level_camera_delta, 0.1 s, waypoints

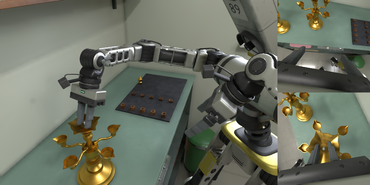R -194 399 481, -22 91 -35, -84 0 54, 25. L 149 338 410, -50 82 28, 50 0 87, 110. Base. Camera 665, -2 52 86, 100 3 0

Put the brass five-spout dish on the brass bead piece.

R500500500499500501510 L500500500500500499500 B500500500
